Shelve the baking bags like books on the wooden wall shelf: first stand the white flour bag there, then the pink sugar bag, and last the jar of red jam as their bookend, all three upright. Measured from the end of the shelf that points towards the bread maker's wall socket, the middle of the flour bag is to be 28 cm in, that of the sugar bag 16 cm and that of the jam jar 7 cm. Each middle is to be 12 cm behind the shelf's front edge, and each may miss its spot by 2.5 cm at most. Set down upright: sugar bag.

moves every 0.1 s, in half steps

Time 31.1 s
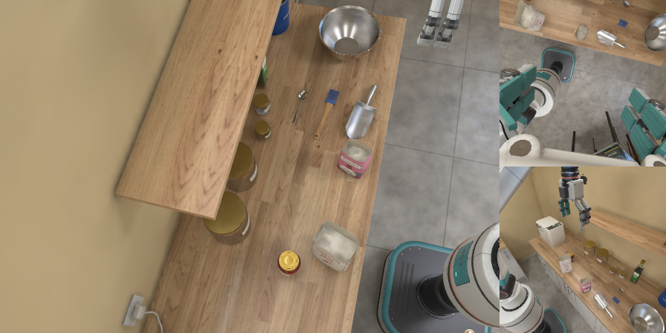C568 R569662388500600500526500597120e638658315

R503498497
R503502497
R503514499e497518503
R503530499e496536505
R503544499e500544500
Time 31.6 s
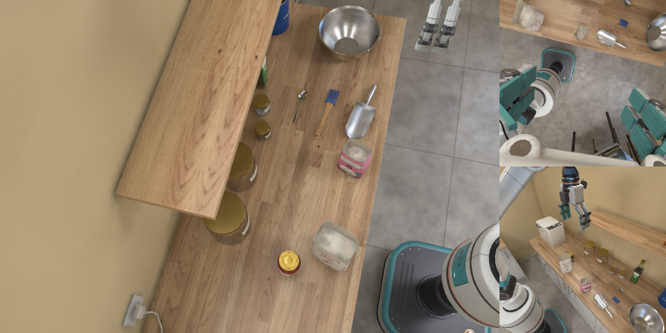C568 R569667388500600500526500596120e639661314

R503548497e503540497
R503544497e503540497
R503538497e497542501
R503536499e496542505
R503536499e497542503
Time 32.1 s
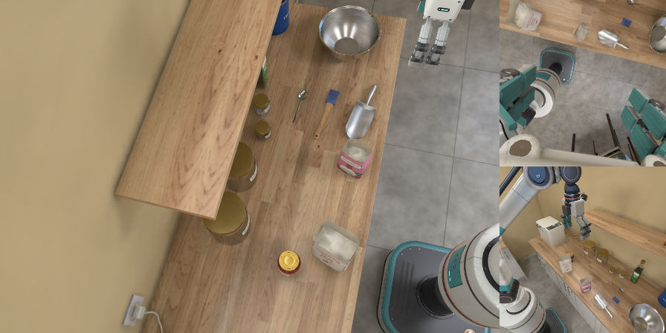C568 R569680388500600500526500597120e640673314

R503534497e496542505
R503524497e490544512
R503510497e491528510
Re494508505
hold
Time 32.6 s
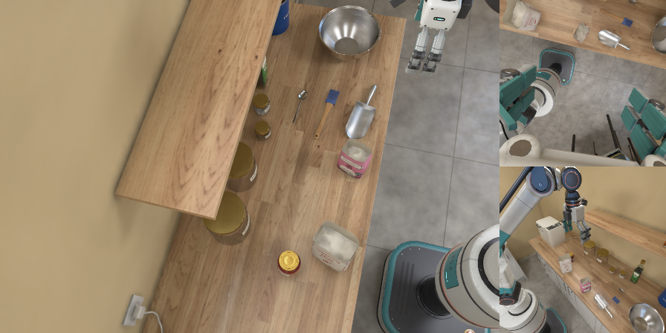C568 R569684388500600500526500597120e638681315

hold
R503498499
R501500498
R500510487501502503500
R498520474502502507500
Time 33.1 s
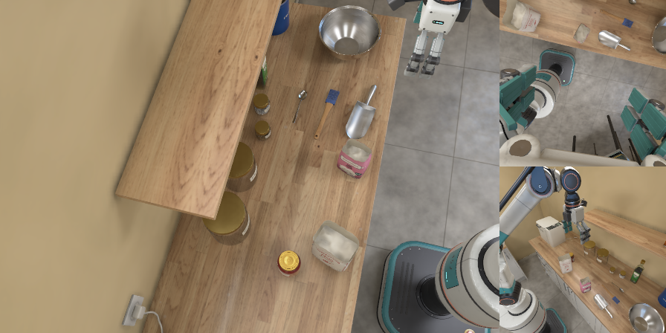C568 R568686387499600500527500596120e640680313

R495536456503504511500
R492550443505506516500
R490562432507508519500
R488568425506508521500
R486572424506508521500
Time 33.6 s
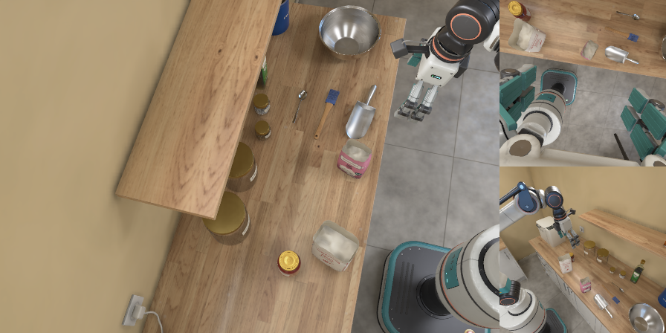C568 R565703370483598506533500594120e659678293

R486572424506508521500
R486572424506506521500
R488572425506506521500
R488572425508508521500
R488572425508508521500
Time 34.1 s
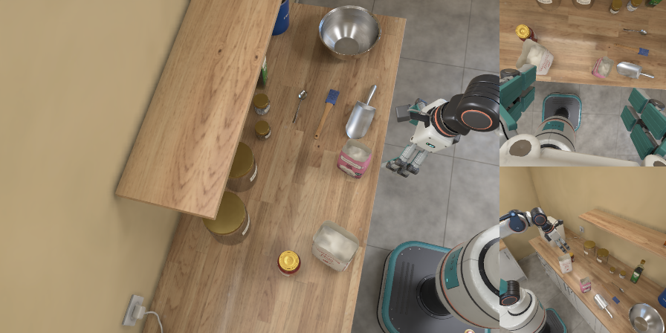C568 R561724349466593516540499591120e683683280

R487572427509508519500
R485572426507508519500
R485572426507506519500
R487572427509506519500
R487572427509508519500
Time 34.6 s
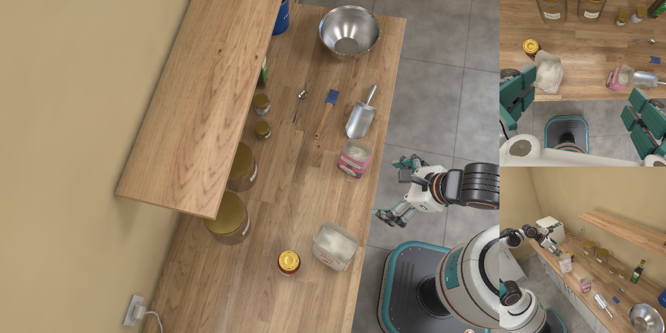C568 R556745329452583527548499588120e704690284

R487572427509508519500
R486572429509506519500
R486574429509506518500
R487580433507506517500
R487584440508504515500
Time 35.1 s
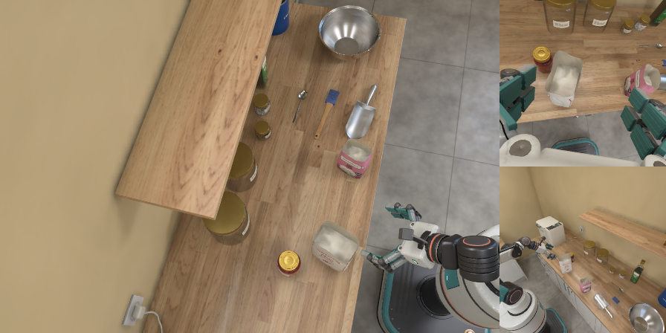C568 R552767310440570538554500584120e706691304

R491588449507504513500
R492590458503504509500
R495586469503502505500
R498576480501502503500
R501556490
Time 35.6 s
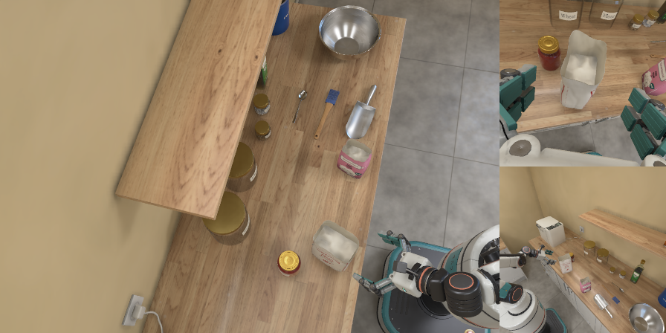C568 R550788301436564544556500583120e679680305

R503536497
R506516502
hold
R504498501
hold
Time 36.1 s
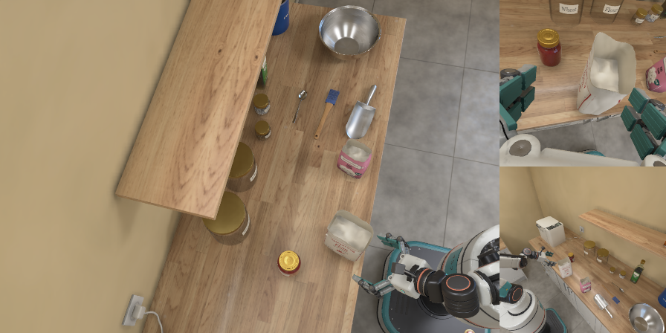C568 R551793300437564543557500582120e672679303

R501498503
R506502514500498500500
R513510527500496500500
R519520546500496500500
R517528560500494500500
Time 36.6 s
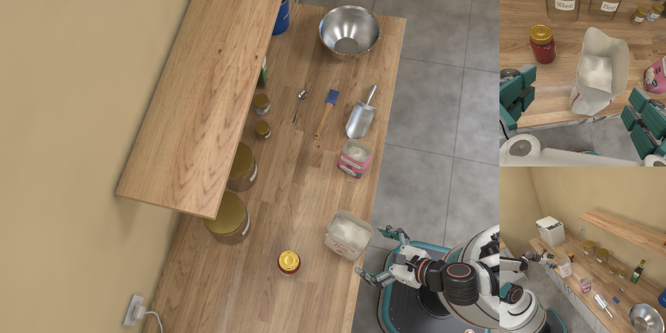C568 R553797307436564541554500584120e673679302

R498540562
R477548556500498500500
R463544539500498500500
R467536525
R478524516
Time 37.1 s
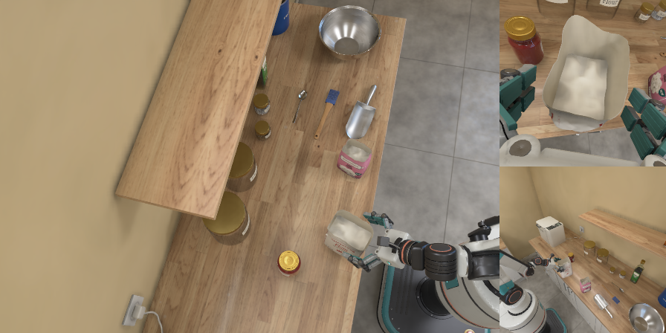C568 R545809319434564539552500586120e648678296

R488514511500502500460
R496506507500502500460
R496502505501500498460
R499498502501500498460
R502498501500500500476
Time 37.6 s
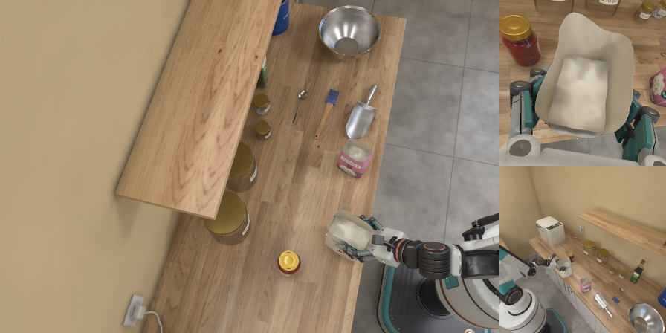C568 R544810320435564540552500585081e641679296

R502498501
hold
hold
hold
R502494501e496496501
R502482501e496484501
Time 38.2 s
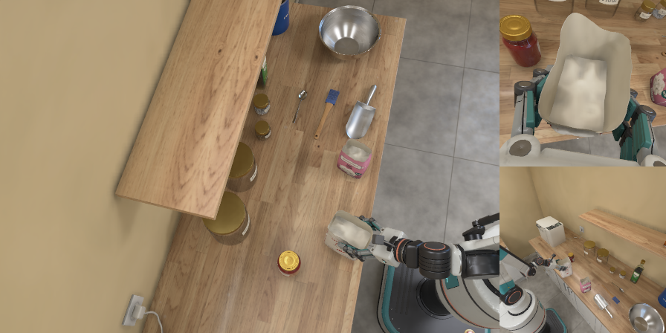C568 R544810320435564540552500585076e641678296

R502464501e498468499
R504446501e513456500
R509430499e540452500
R509434499e537454501
R506446500e511458499
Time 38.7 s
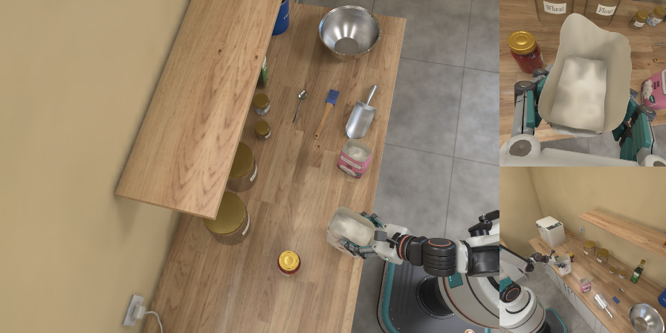C568 R544798320435565540552500585076e646667297

R501454503e494460500
R502454501e500460500
R504454499e500460500
R506462500e479462500
Re463478499
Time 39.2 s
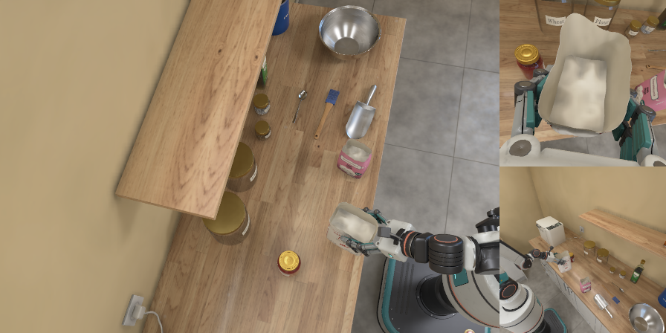C568 R544788320435565540552500585076e643657296

R502490501501500503500
R504492501
hold
R506490500501500503500
R504488501
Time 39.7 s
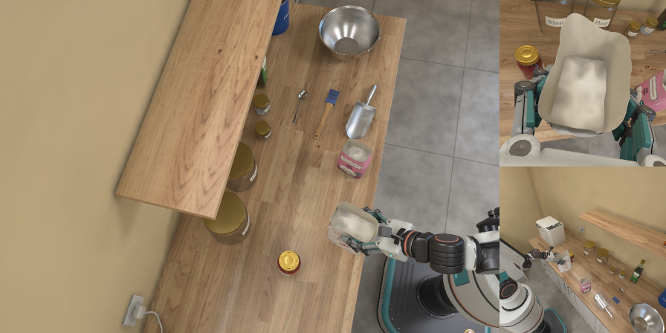C568 R544788320435565540552500585076e641656296

R498476508
R493462515501498503500
R487442523501496503500
R480424531503496503500
R474408538503496505500
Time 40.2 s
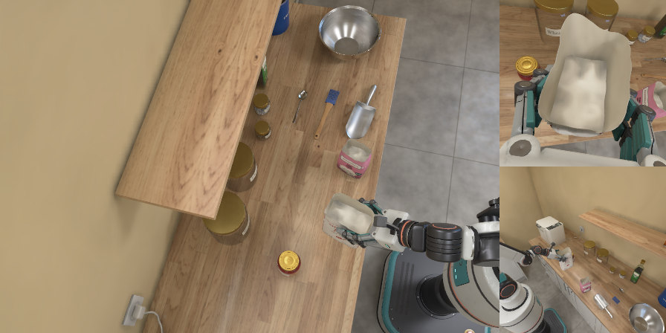C568 R540778325434565538550500587076e658655297

R469400541503494505500
R467396544503494503500
R467398544503494505500
R466398544503494505500
R466398544503494505500
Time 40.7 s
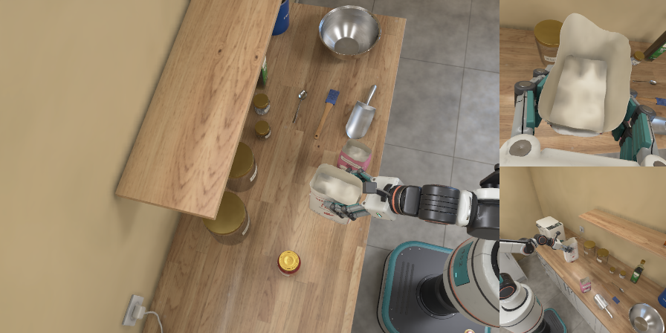C568 R530752336432565533544500590076e676657292

R468398542503496503500
R468398542503496503500
R468398542503494505500
R467398544501494504500
R467398544501496503500
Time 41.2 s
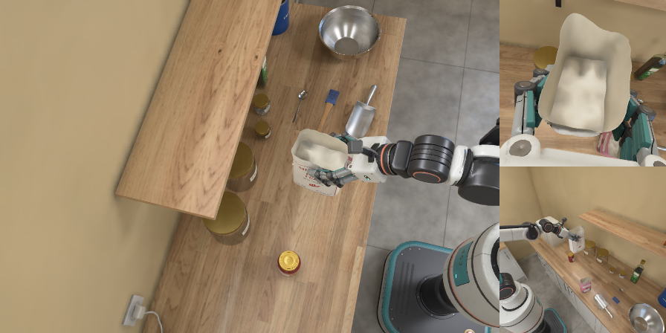C568 R520726348430565529538500592076e675657290

R468400542503496503500
R468400542503494505500
R468398542503494505500
R468398542503494505500
R468398542501494503500
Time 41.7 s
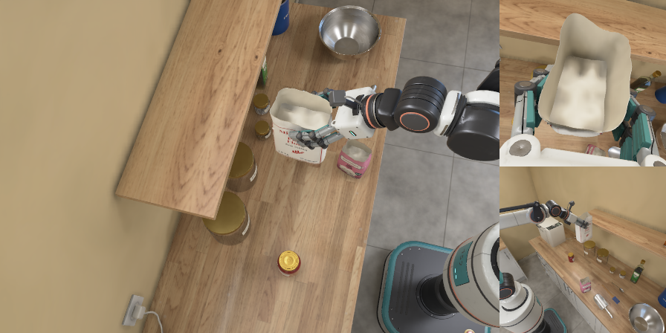C568 R509701360428565525533500594076e665656292

R464400543501496503500
R459404544503496505500
R449412543503494505500
R440422544
R424440541501498504500
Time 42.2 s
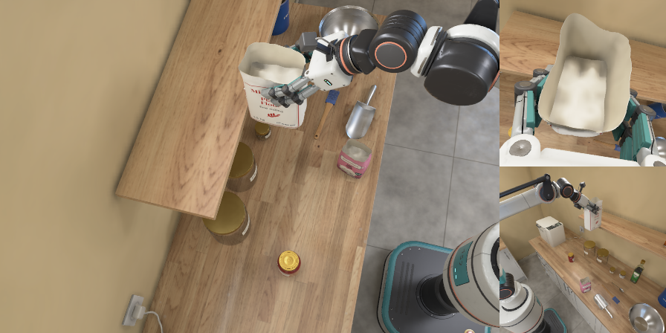C568 R495678372427565521528500596076e647655301

R412456540501496504500
R405474536
R405490531
R404502527
R407506524
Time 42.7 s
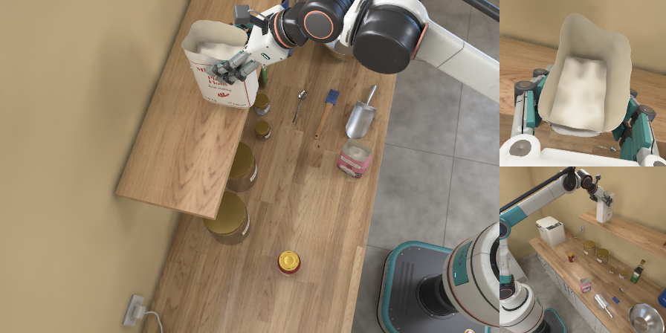C568 R468674382427565520526500597076e619663316

R414512521
R428520517
R457524510
R485524502
R503518497
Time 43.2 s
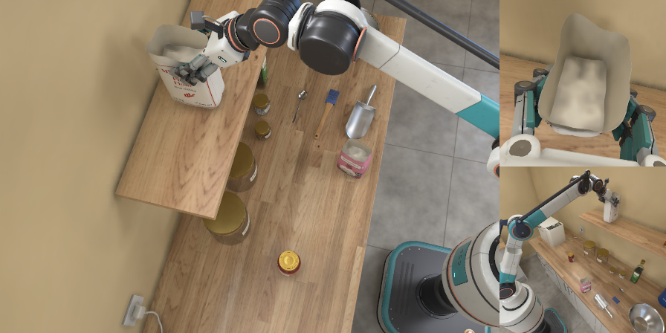C568 R450682387426564520526500596076e603673323

R508512496
hold
R503496497
hold
hold
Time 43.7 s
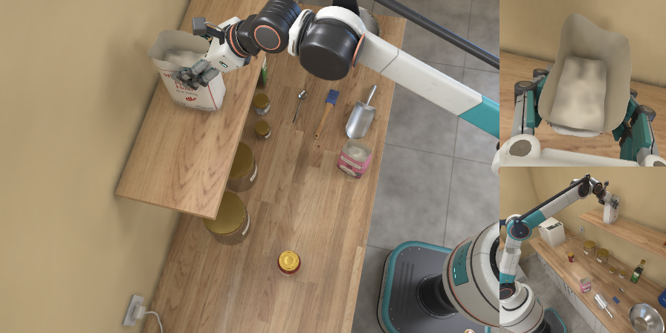C568 R450685387426564520526500596076e603673322

R505494497
R505496497
hold
hold
R503502497500500500523
hold
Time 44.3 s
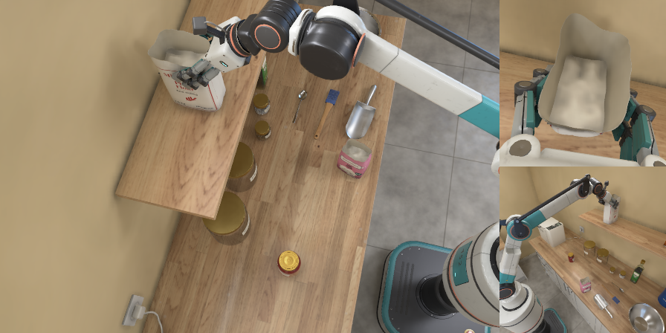C568 R450685387426564520526501596077e603673323

R501502496502500501500
hold
R504498499
R518492495
R536484490
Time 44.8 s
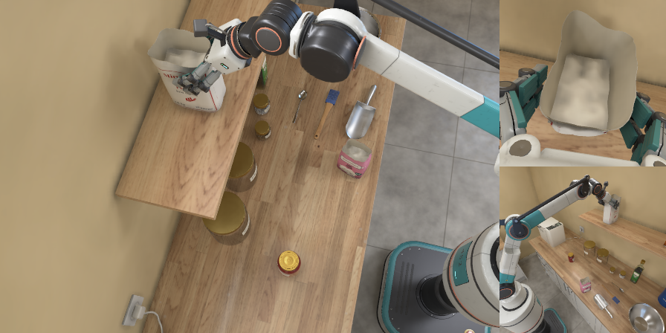C568 R451686387426564520526500596099e605672322

R557474484
R575466479
R591462476
R600462474500500500505
R603466473
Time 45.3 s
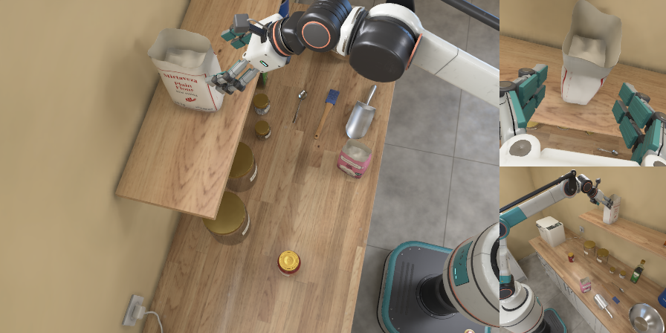C568 R469679382426564520526500596099e625661313

R601470473501500498512
R592474474
R580478477498500499505
R559484485
R540488492
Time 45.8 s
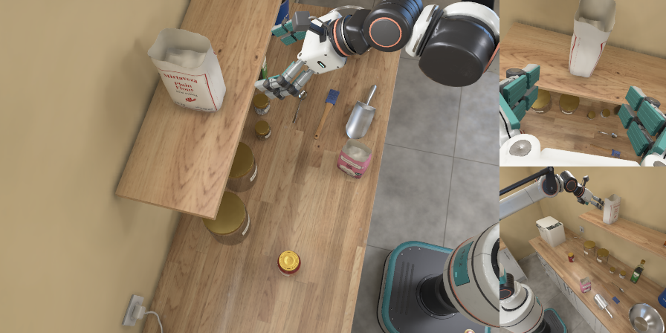C568 R495672374426564520527500596114e645656303

R520494496
hold
hold
hold
hold
hold
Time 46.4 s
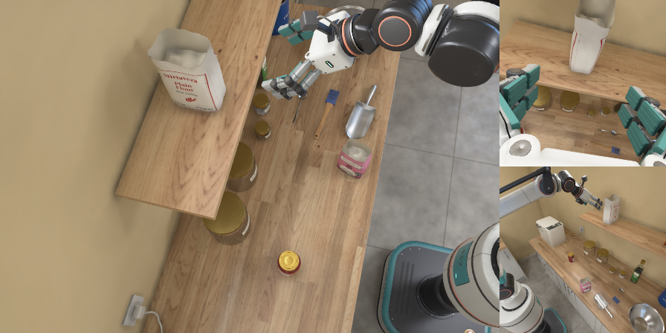C568 R497671374426564520526500596114e647655302

R504494499
R506494500
hold
R504496499
hold
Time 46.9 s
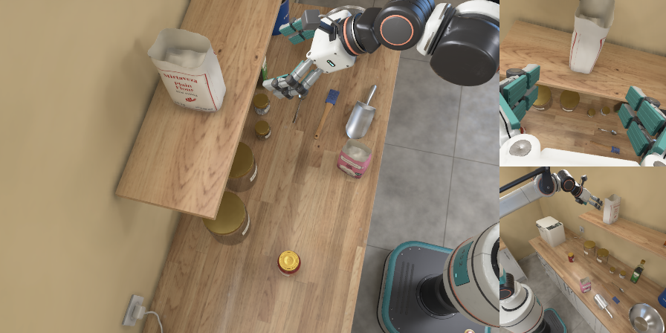C568 R498671374426564520527500596114e647655302

hold
R503500499
R503508499e495512503
R504522499e495528503
R504536501e495540503
R502546501e497542501
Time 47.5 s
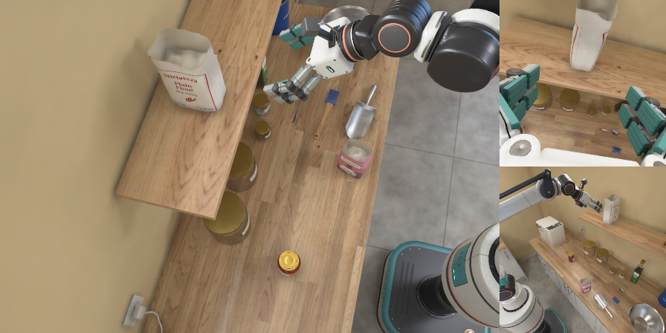C568 R498676374426564520526500596114e647660302

R503550499e497542501
R504544499e497542501
R504536499e495542503
R503534499e495542503
R503538499e495542503
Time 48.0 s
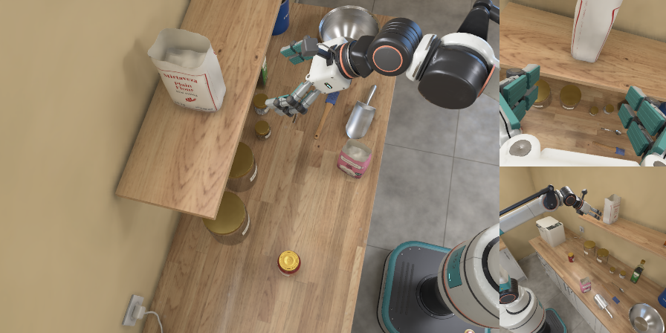C568 R498689374426564520527500596114e647672302

R502538501e495542503
R504530501e494542505
R504514499e492532504
hold
R503498499
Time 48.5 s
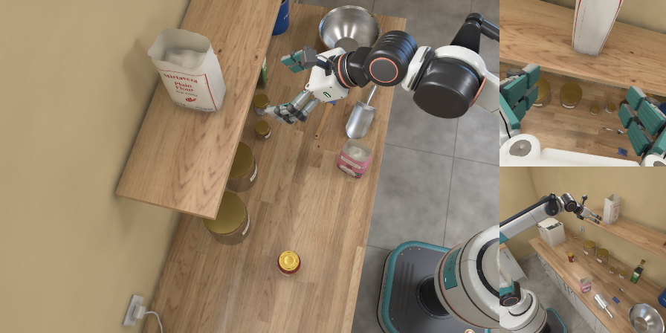C568 R498695374426564520527500596114e647681302

hold
hold
R504500499
R512510502
R522524503501502498500
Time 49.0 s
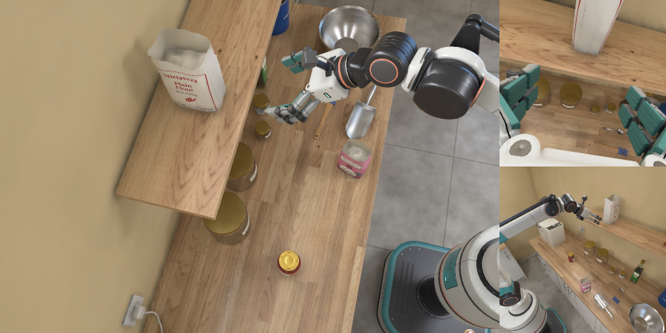C568 R498697374426564520527500596114e648680301

R535542502501506498500
R545558503501508498500
R555572506499508497500
R560580508499508497497
R563584507499508497500
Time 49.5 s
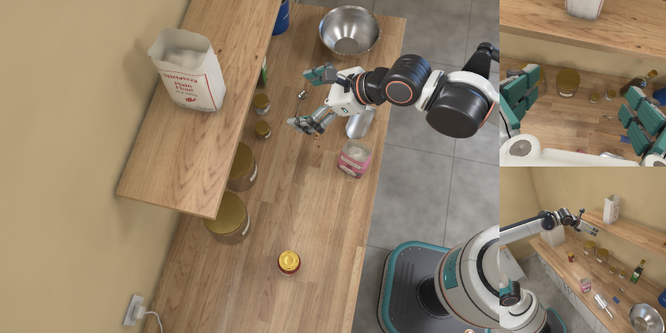C568 R510714376428565525533500594114e658680295

R563586507499510496500
R563586507499510496500
R561584506499510497500
R563584507499510496500
R563584507499508496500
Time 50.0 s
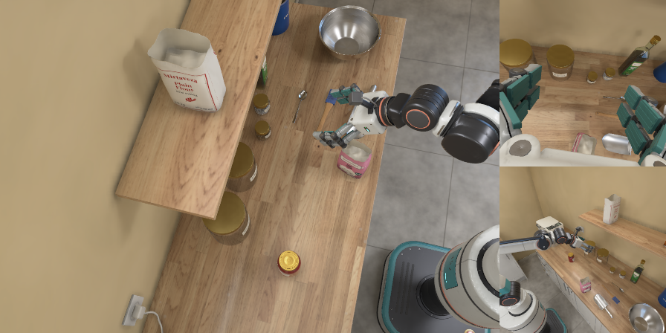C568 R527739378432566531541500591111e668681288

R563584507497508497500
R563584507497510495497
R561584506499510496500
R561584506499510497500
R563584507499510497500
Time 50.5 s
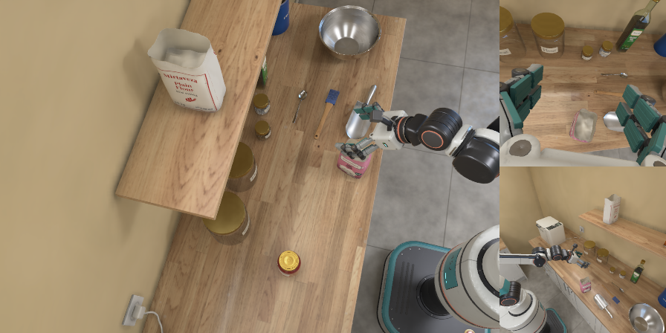C568 R543763379436568535549500587108e671682284

R563584507499510496500
R561584506497510495500
R560586504497508495500
R559586497499508496500
R555586492499506497497
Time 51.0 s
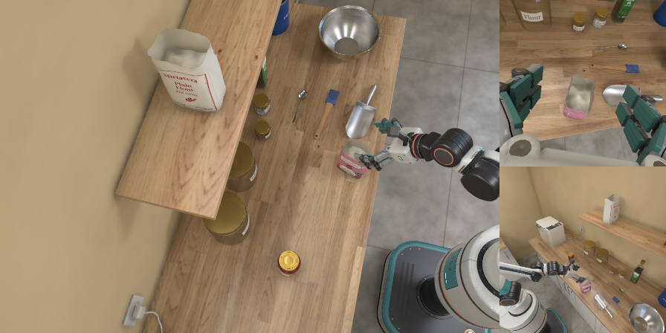C568 R560787380440570540556500583108e667681285

R546578485499504497497
R536564484499504497500
R526546485
R519530487
R511514493
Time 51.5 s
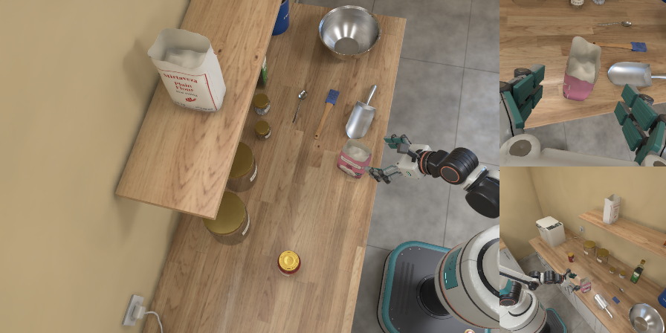C568 R568803377442570541558500582105e660680292

hold
hold
hold
hold
R500498500
hold
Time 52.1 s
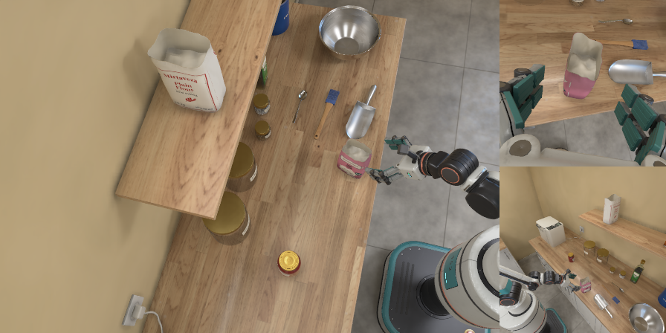C568 R568804376442571541558500582105e659680293

R500498500
hold
hold
R494506505
R486518510
